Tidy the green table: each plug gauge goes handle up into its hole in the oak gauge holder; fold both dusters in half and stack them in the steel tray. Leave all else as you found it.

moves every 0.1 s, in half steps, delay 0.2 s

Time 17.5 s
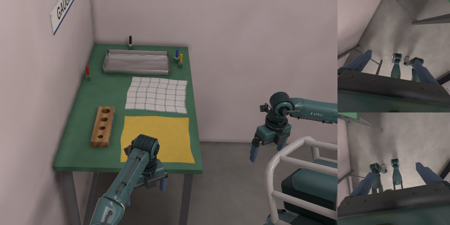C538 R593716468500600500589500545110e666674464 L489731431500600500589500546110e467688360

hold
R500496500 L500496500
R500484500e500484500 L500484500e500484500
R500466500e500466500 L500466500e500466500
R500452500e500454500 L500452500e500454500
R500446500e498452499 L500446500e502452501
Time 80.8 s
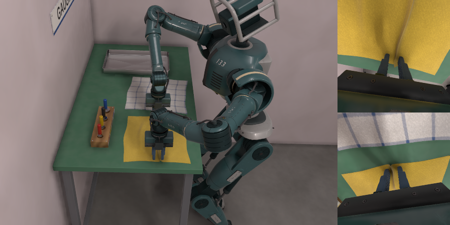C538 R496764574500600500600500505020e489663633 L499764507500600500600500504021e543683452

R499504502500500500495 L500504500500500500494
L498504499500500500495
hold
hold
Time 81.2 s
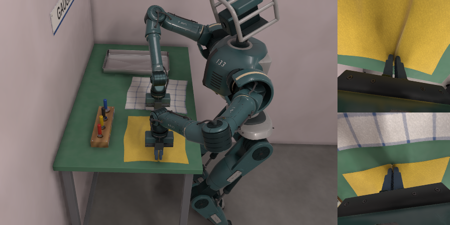C538 R496764574500600499600501505003e489663633 L500764507501600500600499504005e543683452

R502482501 L496482499
R502456501 L496458499e509474497
R499430502 L498430499
R499414502501500503500e524448523 L502414501499500502500
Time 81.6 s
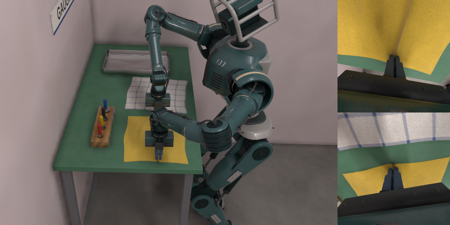C538 R496763574500600499600500505003e490662634 L499762507501600500600499504003e544682452

R500404500500500506500 L502404501500500506500
R501404498501500511500 L500404500501500511500
R501402498501500517500 L499402502499500516500
R501404498499500521500 L499404502498500520500
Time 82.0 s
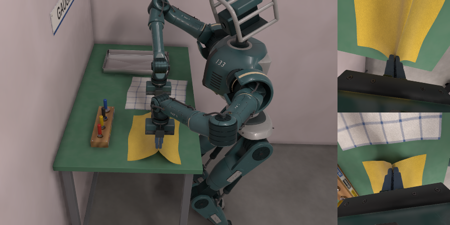C538 R496745574497600499600503505003e494652639 L499745507498600500600502505003e548675451

R499408497499500523500e544442512 L499410502499500521500e532470494
R499418497499500521500e543448510 L499418502499500521500
R499436497501500517500e534462507 L499436502499500516500
R500458500500500513500e523476506 L500458500498500512500
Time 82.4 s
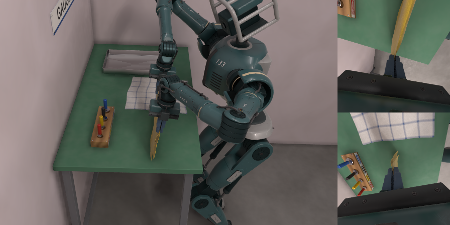C538 R496725573483599499598517504003e503640643 L499725508484599500599516505003e555669449

R500480500 L498480499
R500494500
hold
hold
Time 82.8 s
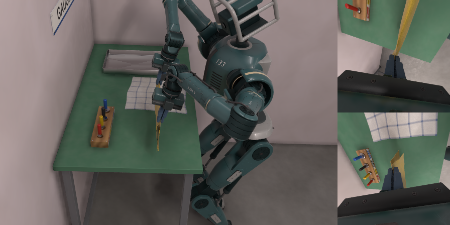C538 R496714573474597498596526505003e508634644 L499714508475597498597525504003e558665449

hold
hold
hold
B500499497
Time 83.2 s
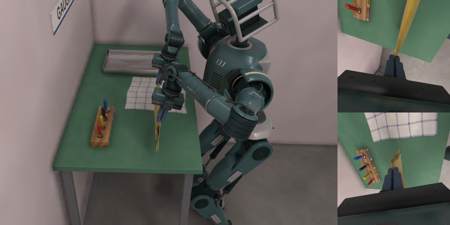C538 R496714573474597499596526505003e508634644 L499714508475597498597525504003e558665449

B500496489
B500491478
B499487467
B499483457
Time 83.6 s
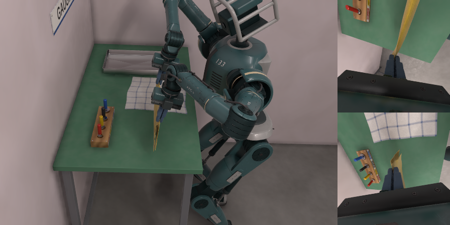C538 R496714575474597499596526503003e509634646 L498715509475597499597525503003e556665450

B499479448
B499476440
B498474433
B498472427
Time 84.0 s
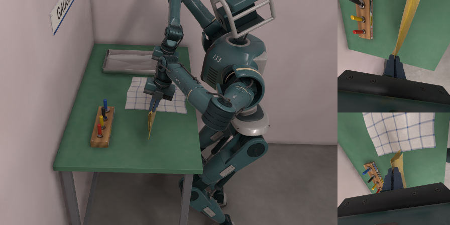C538 R495714592474597502596526492003e517634661 L490715527475597502596525491003e540665461

B498470423
B498469421
B497468419
B497468419
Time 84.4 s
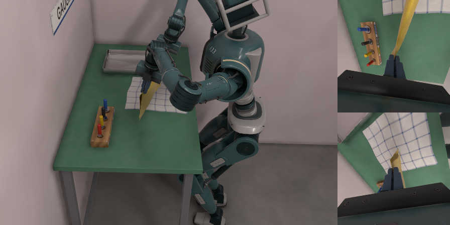C538 R500714623475597507592526472003e536634686 L480715560476597507592525471003e516665485

L502498501502500501500 B497469422
B498471425
B498473431
B499476438
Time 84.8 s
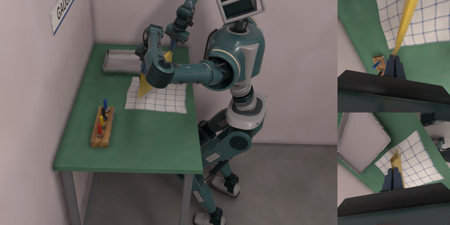C538 R513714656478597513583526451003e562634708 L479714600478597513583525450003e496666518

B499479445
B499482453
B499485463
B500490474
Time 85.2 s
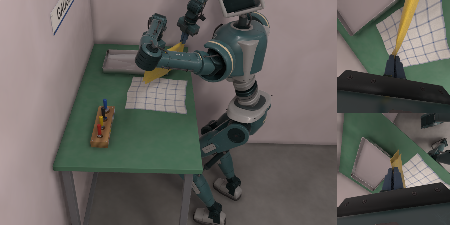C538 R528714679480597517572526436003e586634721 L484714630481597517572525436003e485666546

B500494485
L499502497
hold
hold
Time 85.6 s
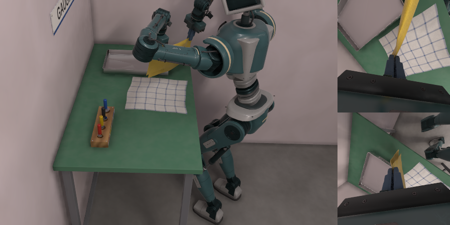C538 R536714688482597519566526430003e598634725 L488714643483597519566525430003e482666559

hold
hold
hold
hold
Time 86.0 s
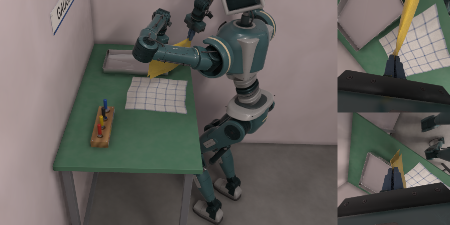C538 R536714688482597519566526430003e598634725 L488715643483597519566526430003e482666559

hold
hold
hold
hold
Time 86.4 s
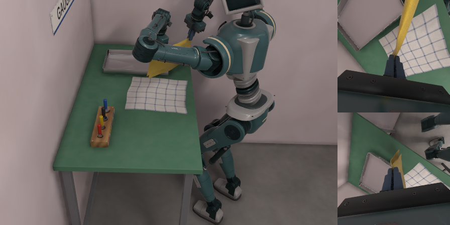C538 R536714688482597519566526430003e598634725 L488715643483597519566526430003e482666559

hold
hold
hold
hold
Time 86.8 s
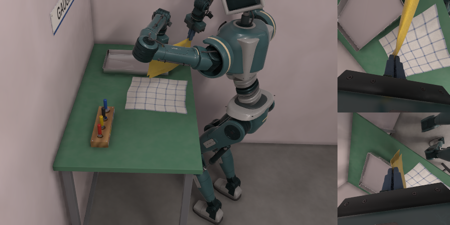C538 R536714688482597519566526430003e598634725 L488715643483597519566526430003e482666559

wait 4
R491500510503506505500 L482500522503506505500
R479500520506512508500 L462500544506512508500
R469500532506516513500 L444500568506516513500
R462500538508520515500 L433500581510518516500
R459500541510522516500 L428500590511522518500e487498553
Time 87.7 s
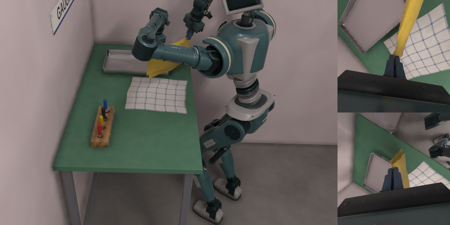C538 R533714691479595522561531427003e597634724 L483715649480595522561530427003e481666562

R457500543511522516500 L426500591513522519500e491494554
R455500540511522516500 L426498591513522519500
R455500540511522516500 L427498594513522517500
R453502539513520517500 L429498595516522516500
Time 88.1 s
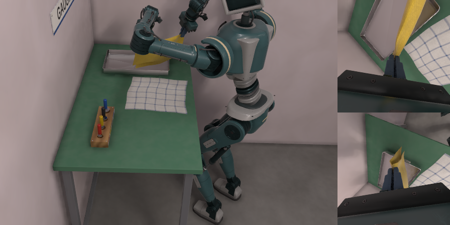C538 R524715700473590533545542421003e595633722 L468715668473591532545542421003e478665573

R451500541516520516500e468496470 L429500595516522516500
R452500539515520513500 L431498595516522516500
R450498538515522513500 L432498598518520514500e499518567
R449500540517522512500 L434498598519520513500
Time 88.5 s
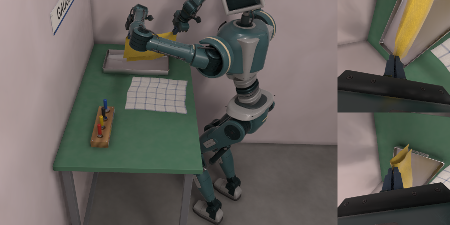C538 R514715708469583546527554421003e589633718 L453715688469584546527553420003e476668586

R448502538518520510500 L435500596519520513500
R448508538518518510500 L437506595520520511500
R451520533516518509500e448536485 L442518588518518510500
R468546521510512508500e451550501 L459546560512512508500
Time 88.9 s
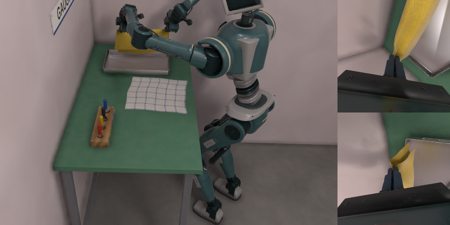C538 R503715716471574561510565425003e579636711 L439715708471575560510565424003e477674601

R482574505505506504500e457562515 L476572528507506504500
R494580479499502502500e462562513 L490580486501502503500
R498574453496500501500e463550496 L497574457497500501500
R502568437494500500500 L499568439496500501500
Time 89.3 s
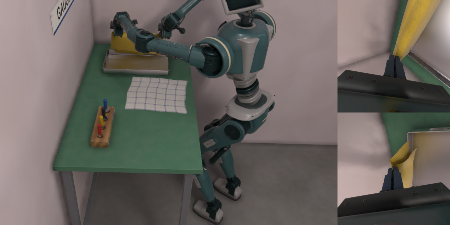C538 R497727720473569567502570429003e569646711 L432726718473569567502570428003e479685614

R503566434494500500500e466546487 L500564435494500500500
R502564437491500501500e470556496 L500564437492500499500
R501560439491500501500e473562500 L501562439492500499500
R502558442492500499500e475564498 L502560442492500499500
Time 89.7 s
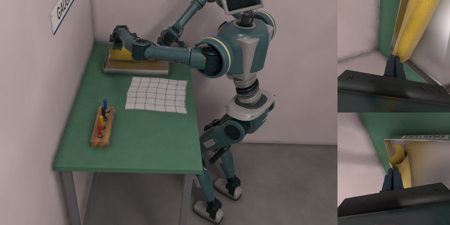C538 R497741707473572564501567426003e561656709 L432741706473572564501567426003e476690603

R502556442492500499500e476560490 L500556441492500499500
R502552444492500499500e480560491 L500552443492500499500
R500546448492500499500e483552488 L501548446491500501500
R500538454494500500500e486540485 L500538454494500500500
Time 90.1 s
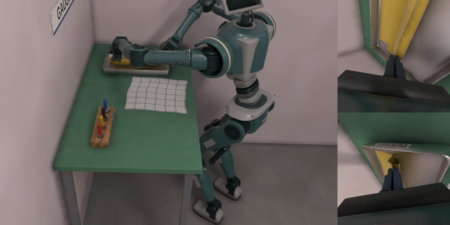C538 R497753694473576560501562422003e556669708 L432753693473575560502562422003e474693594

R500528462496500501511e489536488 L500528462496500499511
R501514477 L501516479
R501504492 L502506494
hold
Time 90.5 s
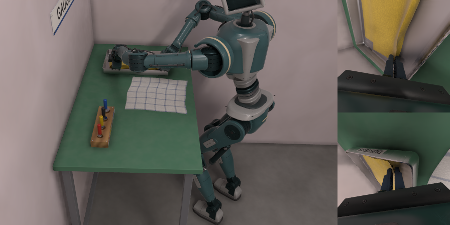C538 R497761685473578557501559420010e553679705 L432761684473578557502559420008e474695587

R502502494498498499503 L501502496498500499500
R505486485 L506486487
R511466474 L510464476
R511434478 L511432478e499460466
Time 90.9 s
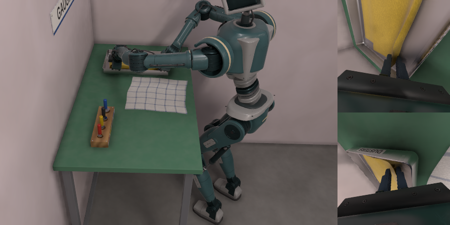C538 R498760685473578557501559420016e552680705 L432760683473578557501559419014e474695586

R514414483496502499507 L513414485496502499509
R526408479489506496500 L527408488487506496500
R540414469479510493516 L544414487477512494524
R553438461471514491500 L557438485471516493500
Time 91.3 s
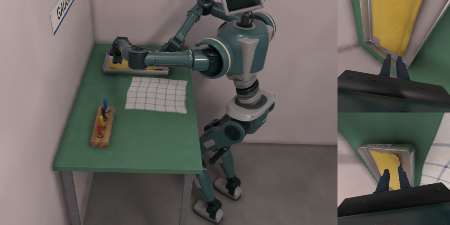C538 R500745680474579555501557418023e554673705 L435746679474579555501557418020e474688580

R560462459468516489521 L566462486467516491521
R563482455466518489500 L568482484466516489500
R564490453466518489508 L568488484464518488508e503466537
R564494453466518489500 L567492482463518490500
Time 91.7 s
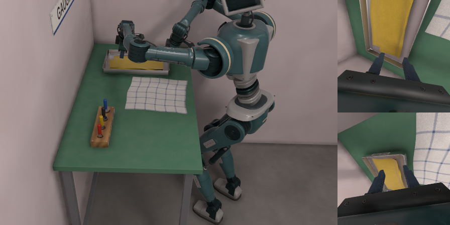C538 R512733672484591539495539408052e559666711 L447734676484590539495539408052e475679581

R564494453465518491500 L564492483465518491500
R562492453465518491500 L564494483465518491500
R556492457470516490500 L558492483470516490500
R542494468475512492500 L546494488475512492500
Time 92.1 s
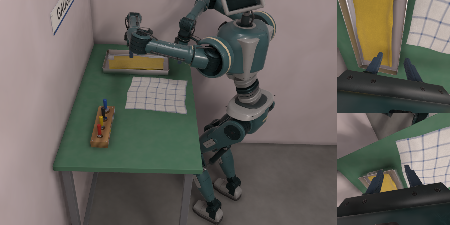C538 R526732661494598516484515402056e562669718 L461732672494599516484515402056e475673588

R529496476483508494500 L530494491483508494500
R514498488 L516496495
R506498496
R501500498498500499500 L500500500498500499500
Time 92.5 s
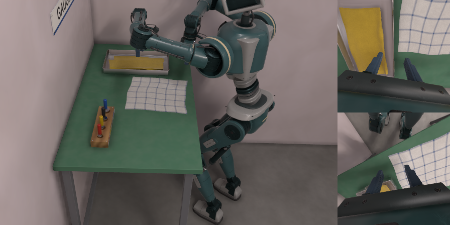C538 R534730655499600501477500403056e565672723 L470730670500600501477501403056e476671594

hold
L500502500500500500500
hold
hold
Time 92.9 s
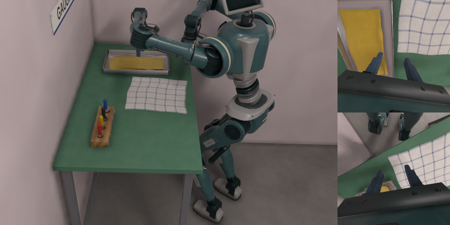C538 R534730655500600500477500403056e565672723 L470730670500600500477500403056e476671595

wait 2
B499502504
B495509513
B491517526
B487524537
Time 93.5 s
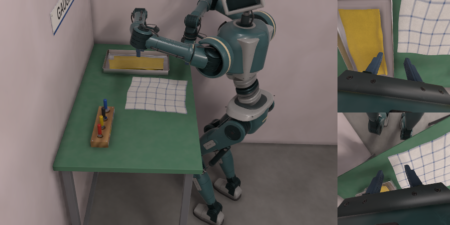C538 R534730654500600500477499403056e564672723 L470730669500600500477500403056e476671594

B485527543
B485527542
B488522534
B492515523
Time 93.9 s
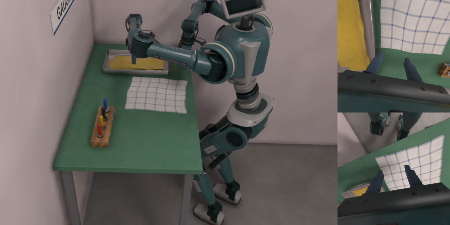C538 R529730638500600500487500401056e553672709 L464730646500600500487500401056e478671572

R501500504500500500500
hold
hold
hold
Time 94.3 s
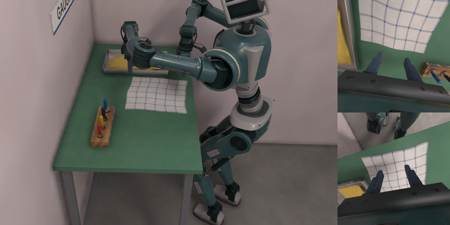C538 R527730624500600500494500400056e545672698 L462730628500600501494501400056e481671555

hold
hold
R500500500
hold
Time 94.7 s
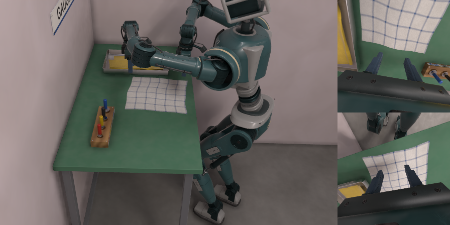C538 R527730626500600500494500400056e546672699 L462730629500600500494500400056e481671557

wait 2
R501522498 L499522497
R499546496 L499544496
R499568491 L498570493
R497582491 L496584492
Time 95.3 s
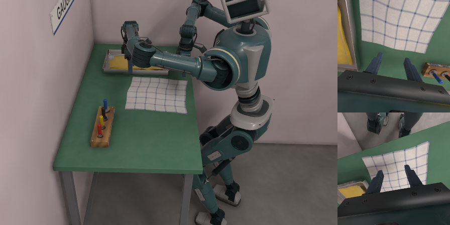C538 R527732625500600500494500400056e546673698 L462732629500600500494500400056e480672556

R499590491 L497592491e495534503
R498588493 L498588493
R499574496 L499572497
R501556498 L501556498
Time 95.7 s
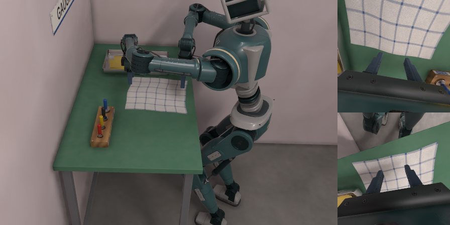C538 R527749624500600500494500400056e543682696 L461749627500600500494500400056e479679556

R500538500 L500538500
R500526500 L500526500
R500520500 L500520500
R500516500 L500518500
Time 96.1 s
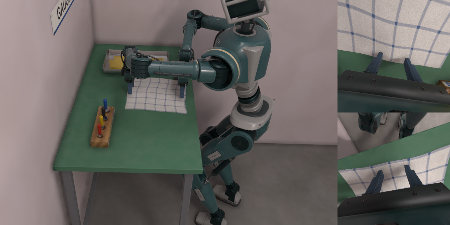C538 R527761623500600500494500400056e542689695 L461761627500600500494500400056e479685557

R500510500 L500510500
hold
hold
R500510500498500499490 L500508500501500498490
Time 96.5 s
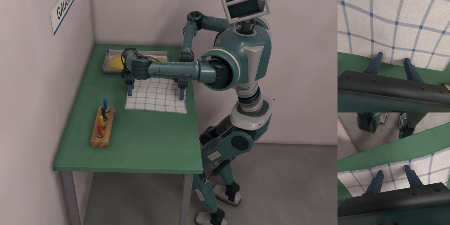C538 R527764623500600500494500400056e542690694 L461764627500600500494500400056e479686557

R500510500498500499490 L500508500501500498490
R500512500500500500490 L500508500501500498490
R499512497500500500490 L500510500502500501490
R501510498498500499490 L500510500502500501490
R499510502498500499490 L499508502501500498490
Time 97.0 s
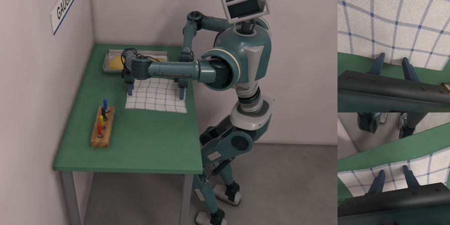C538 R527764623500600501494501400047e542690694 L461764627500600499494499400046e479686558

R499508502498500499490 L501508503501500498490
R501508498500500500490 L502506501501500498490
R501506498500500500490 L500506500501500498490
R500506500498500499490 L500504500501500498490
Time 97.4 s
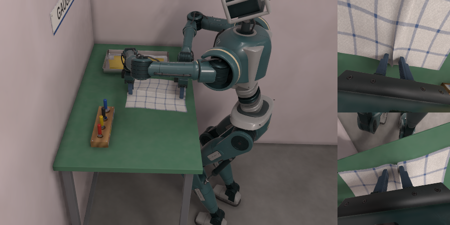C538 R527764623500600500494500400029e542691694 L461764627499600500494500400028e479686557

R500504500498500499490 L500504500500500500491
R500504500500500500493 L500504500500500500495
R500504500500500500494 L500502500500500500495
R500504500500500500494
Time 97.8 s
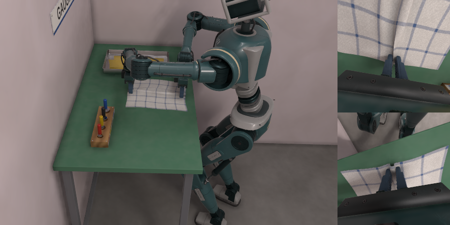C538 R527764623500600500494500400013e542691694 L461764627500600500494500400009e479686557

R500504500500500500494
R500504500500500500494
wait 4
R500482500 L500482500
R500456500 L500456500
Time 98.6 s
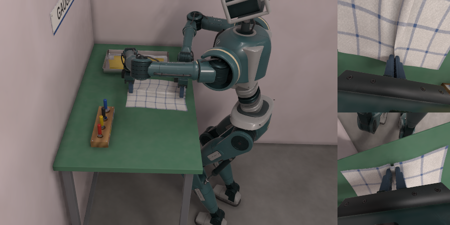C538 R527764623500600500494500400011e542691694 L461764627500600500494500400003e479686557

R502430501 L500428500502500501500e502464486
R502414501503500499500 L500414500504500499500e505454485
R500406500509500499500 L502406501507500498500
R500404500513500500500 L502404501511500499500
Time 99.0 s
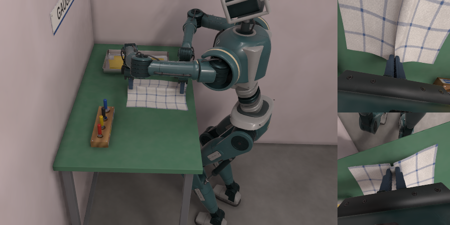C538 R527756623500600500494500400011e542686695 L461755627500600500494500400003e479682556

R498400499517498499500 L502400501517500499500
R499404502520498498500 L502402501520500498500
R499410502522500497500 L502408501521500499500e512472464
R497416501521500499500 L502418501521500499500
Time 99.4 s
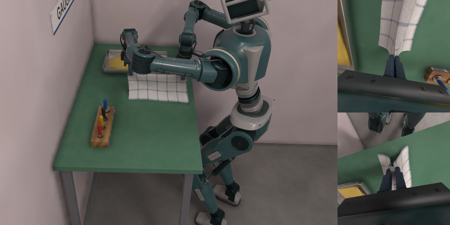C538 R527735623500600508494508401011e542673692 L461735627500600509494509401003e481674550

R498436499519500500500e509436461 L502438501518500497500
R500458500513500498500e514440471 L502458501513500498500
R499478502e510464482 L500478500
R499494502502500501500
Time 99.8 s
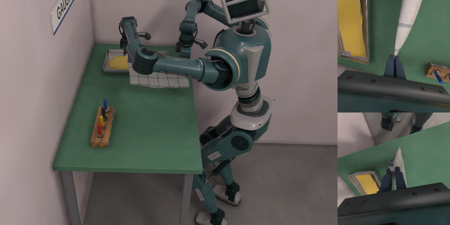C538 R526717623501597523495523403011e543660684 L462717627501597523495523403003e483670543

hold
hold
hold
hold
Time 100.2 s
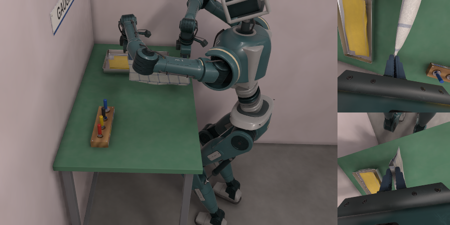C538 R526714623501597526495526404011e545655682 L462714627501597526495526404003e483670541

hold
B501497496
B505490485
B509482472
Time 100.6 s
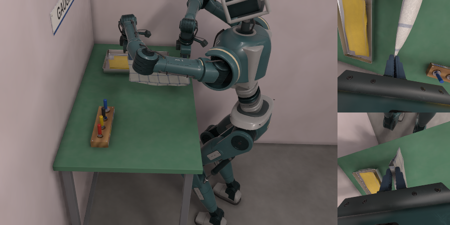C538 R526715623501597526495526404011e545655682 L462714627501597526495526404003e483670541

R499500504 B512475462
B513472457
B513473459
L500500500 B510478466
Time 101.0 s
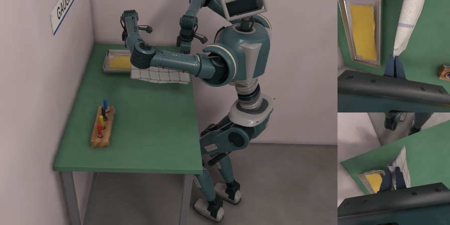C538 R528715636503597526488526404011e551655692 L464715644503597526488526404003e480670557

B507486478
hold
hold
hold
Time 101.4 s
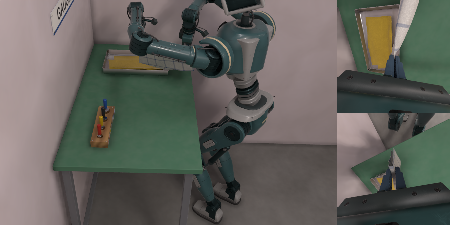C538 R533715653506597525478525406011e561655707 L470715668506597525478525406002e476670580

hold
hold
hold
hold
